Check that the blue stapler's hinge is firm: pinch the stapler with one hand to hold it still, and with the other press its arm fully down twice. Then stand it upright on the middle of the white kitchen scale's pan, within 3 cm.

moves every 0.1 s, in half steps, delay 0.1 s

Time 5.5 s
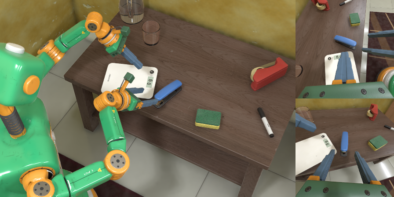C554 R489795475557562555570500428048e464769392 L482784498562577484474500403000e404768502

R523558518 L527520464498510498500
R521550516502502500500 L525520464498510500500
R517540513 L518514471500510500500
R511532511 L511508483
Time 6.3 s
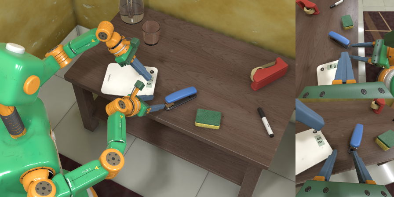C554 R496811480557561555569500428046e459774396 L489789489560577477465500406000e410770499

hold
hold
R501500492502504500512 L502502498500502500500
R505500486502508498500 L506502497498502498500
R512504481504516494500 L510502495498502496500
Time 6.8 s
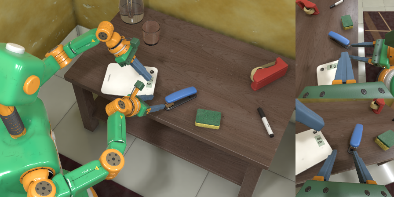C554 R496811479558561554568500426058e459775395 L490789489560576476464500407000e410771499

R518506481507520493500 L517504493498502496500
R527514492504516494500 L523504492498504496500
R534522507502508496500 L527502490499504494500
R529522510 L523502492499504494500
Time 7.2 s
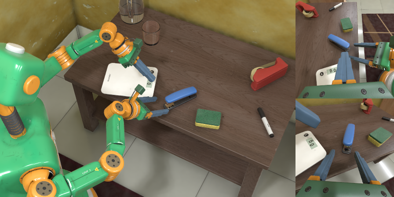C554 R500812477566557549559500420058e458776396 L493789488561575474462499408000e412771498

R521518510 L519502494499504494500
R513516507 L513502493
R509514507 L508502495
hold
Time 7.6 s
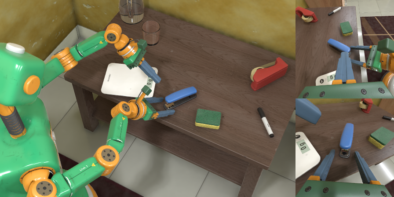C554 R505816479567556549559500419058e454776400 L498790487563572472459499409000e415771496

hold
hold
hold
R502504500500500502460 L506506497
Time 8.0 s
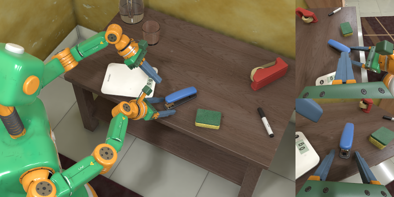C554 R506817480568556548559499419058e453776401 L498789486563572472460500409000e416771496

R502502500502500502460 L517512493
R500502502502498500460 L531522487
R500502500500498500490 L542530481
R500502500500500500490 L548538480
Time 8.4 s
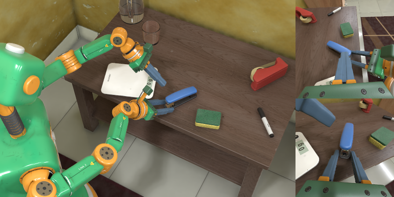C554 R506817480567556548559500419034e453776401 L505794484563572472459499409000e420771492

R500502500502500500490 L546540480500500498500
L527540488
L508536495
L498532496
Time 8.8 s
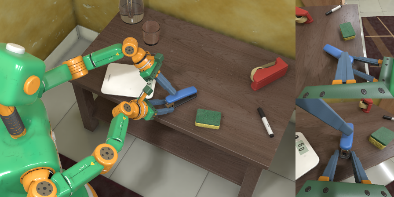C554 R506817480567556548558500419034e453776401 L511802482563572471459500409000e425772488

L496528496
L494530496
L494538498
L496540498
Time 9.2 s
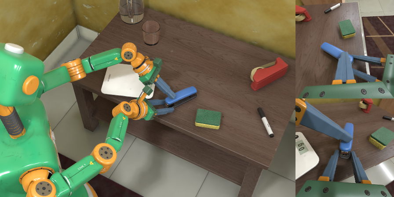C554 R506817480568556548558500419034e453776402 L510806481565571471459500409000e423776488

R498502500 L496540500
hold
L498530500
hold
R500502500500500502500
hold
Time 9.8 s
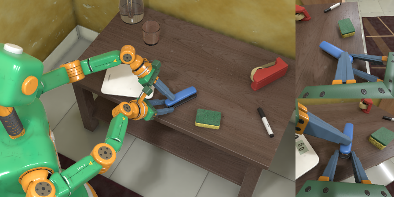C554 R506817480568555549559500419034e453776402 L510808481566570471459501409000e422777489

hold
L500518500
L502506502
L504492502
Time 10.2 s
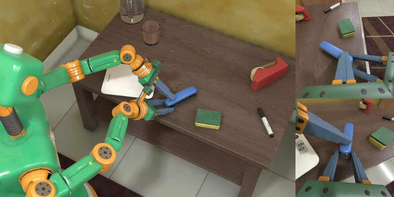C554 R506817480568555549559500419034e453776402 L510806481565570471459500409000e423776489

L504482502
L502484502
L502484500
L498500498
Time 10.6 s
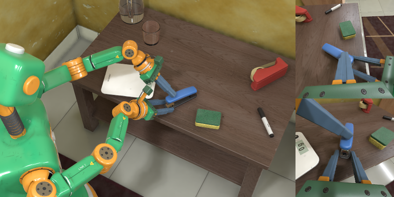C554 R506817480567556548558500419034e453776402 L511803481564572471459500409000e425773488

L496518498
R498502498 L494532498
L494540496
L494544496
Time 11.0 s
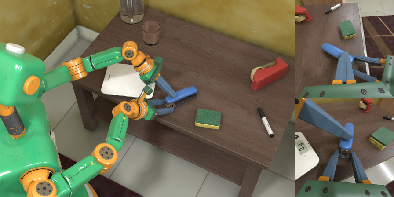C554 R506817480567556548559500419034e453776402 L511805481564571471459500409000e423776489

R498502500 L496542498
L496538500
L498534500
hold
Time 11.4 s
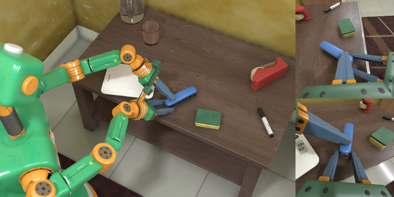C554 R506817480567556549559500419034e453776402 L510808481566569471459501409000e422777489

L498530500
L500512500
L500488504
L493460511501498506500
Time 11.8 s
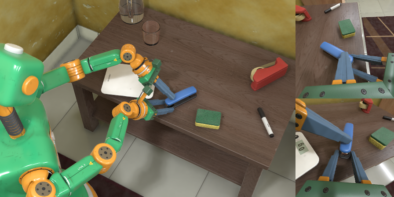C554 R506817480568556549559500419034e453776402 L511805481565570471459500409000e423776489

R500502498 L478436524502496504500
L457430539502492502500
L438444551500488502500e459488535
L431456554500488500500
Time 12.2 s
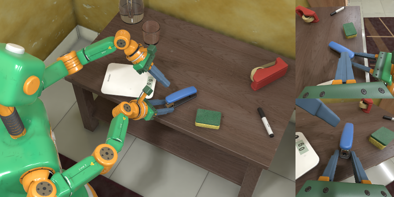C554 R506817480567556549559500419034e454776401 L502792489565572476465500406000e417771495

R500502500 L436464551500490500500
L451472538500492502500
L470484524
L485494509
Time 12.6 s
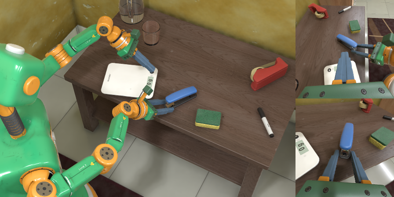C554 R506817480567556548558500419034e454776401 L491785498566572479471500404000e409770500

L494500501
hold
hold
R498502498500500500540 L500500498500498500540
R498502500500500500540 L500500498500498500540
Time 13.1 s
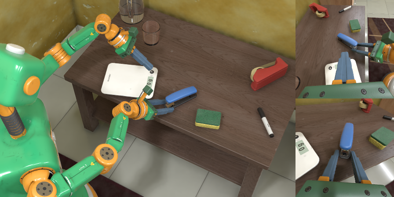C554 R506817480567556548558500419034e454776401 L491785499566572479470499404000e409769500

R500502498500500500533 L498502498502500498540
L498502498502500500540
L500502500500500500534
hold
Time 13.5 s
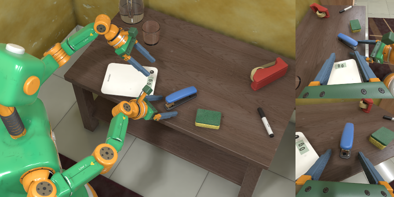C554 R506817480567556548558500419080e454776401 L491785499567572480471500404067e409769500

L498502498
hold
hold
L502502496500498500500
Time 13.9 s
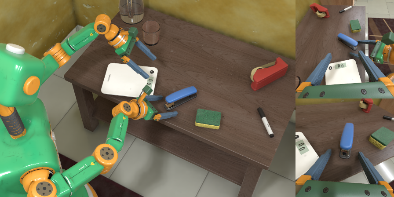C554 R506817480567556548559500419079e454776401 L491785499567572480471500404080e409770500

R500500498 L504504494500494500500
R495488494 L507506489500488502500
R485472489 L511508485500482502500
R472446480 L516510481500478502500
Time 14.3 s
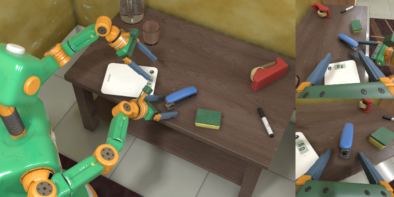C554 R506816479567556548558500419080e455776400 L492786497567572483476499403080e409770500

R464426471 L518512477500474502500
R470414455500502500500 L518512477500472502500
R485418443500508500500 L518512477500474502500
R518438429500516498500 L518512477500474502500
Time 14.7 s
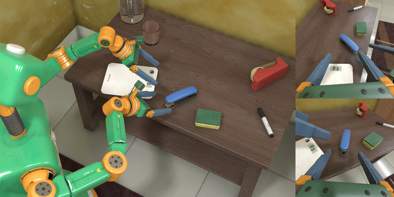C554 R499798471568556548557501418080e464771391 L497788493568573497497499400080e413772497

R551462420498522498500 L518510477502472502500
R569476413498524500500 L518510477500472502500
R573482414500526500500 L518510477500474502500
R575484414500526498500 L518512479500474502500
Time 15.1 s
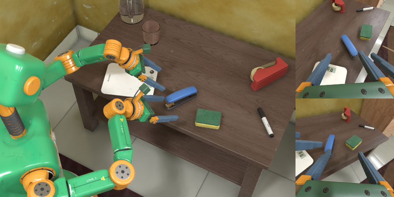C554 R510790454574556536544500410080e469768381 L501790488566575511518499402080e420772493

R575486414500526498500 L516512477500472502500
R573486418500526500500 L516512477500472502500
R567488423500524500500 L516510477500474502500
R549490442498518498500 L514510479500478502500
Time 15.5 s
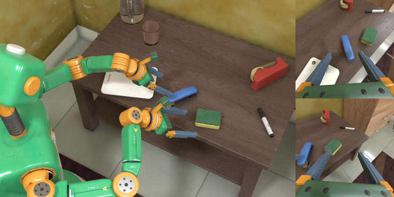C554 R526787436579556522526501404080e471766372 L505793483560576524538499407080e428772485

R531494462498512498500 L511508483500480500500e524480478
R516498481 L507506489500486500500e517478485
L505502492500492500500e511482491
R498502500500502500500 L500502496
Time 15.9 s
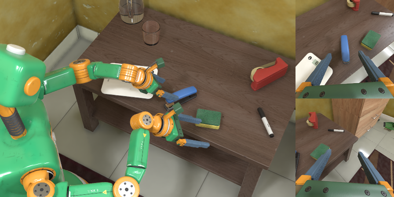C554 R532786429581556516520500402080e471765371 L507794480556577532550500413080e432769482

R498502500
hold
hold
hold
hold
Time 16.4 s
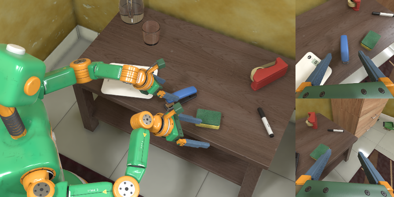C554 R532786429581556515519500402080e471765371 L507794480556576532550500414080e432769482

hold
R498502498
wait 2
R498502500
hold
L502506500
L506516502
L511534507
L519552512
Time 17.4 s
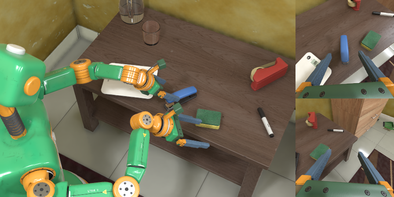C554 R532786429581556515519500402080e471766371 L509796480556576532550500414080e432770481

L527566514
L529574514
L525564514
L519548512e507500489
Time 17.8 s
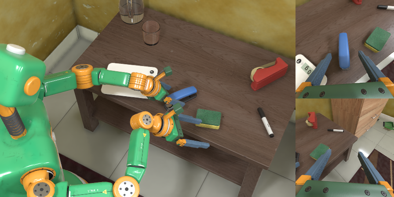C554 R532786429581556515519500402080e471766371 L514811484555577532550500414080e433774478

L513534507
L508522503
L504512502
L502506502
